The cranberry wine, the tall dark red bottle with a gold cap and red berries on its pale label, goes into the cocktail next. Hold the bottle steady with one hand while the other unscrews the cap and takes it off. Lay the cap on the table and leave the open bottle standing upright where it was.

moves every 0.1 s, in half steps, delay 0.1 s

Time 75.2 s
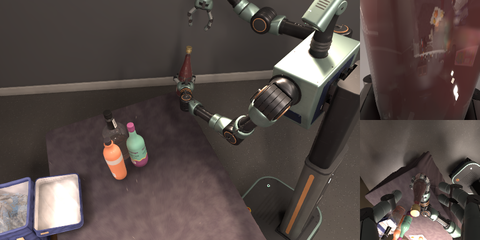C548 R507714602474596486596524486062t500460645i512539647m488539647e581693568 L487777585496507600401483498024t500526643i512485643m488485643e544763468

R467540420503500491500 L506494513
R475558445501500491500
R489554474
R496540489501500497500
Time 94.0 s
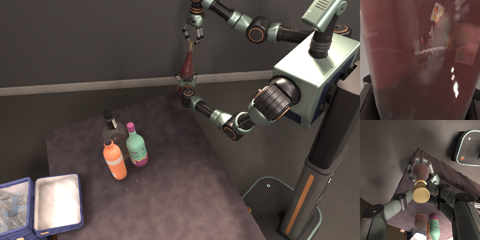C548 R498723585482598489579508440019t500481644i512518646m488518646e575696557 L488778589496510599402482498024t500525643i512484643m488484643e544762472

hold
hold
hold
hold
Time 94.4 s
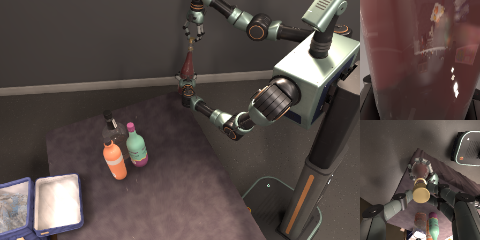C548 R499720585482598489579508440019t500481644i512518646m488518646e575694558 L488778589496510599402482498024t500525643i512484643m488484643e544762472

hold
hold
hold
L498488488498500501500
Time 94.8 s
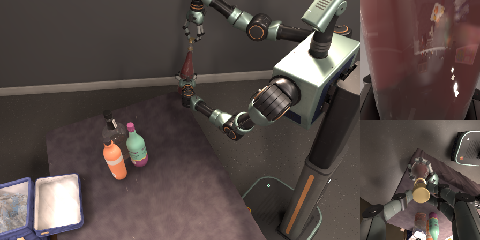C548 R499720586482598489579508440019t500481644i512518646m488518646e575694558 L488778589496510599402482498024t500525643i512484643m488484643e544762472

R505498496 L494484475499500498500
R504500494 L486474452503502497500
R502500493499502503500 L481468430505504496500
R499504492497504503500 L476466409507502496500
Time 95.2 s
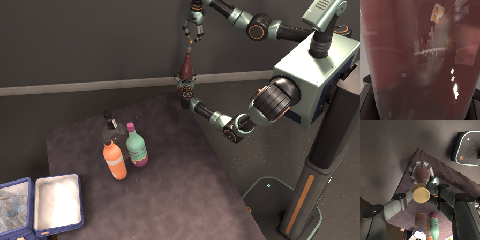C548 R499721586482598489579508440019t500481644i512518646m488518646e575694557 L487776584497508600401483498024t500525643i512484643m488484643e544763468

R497508492495506504500 L474472397509502495500
R493512492495506504500 L476480392509504495500
R492514494494508506500 L476486390506504494500
R491514492494508506500 L477490387504502494500
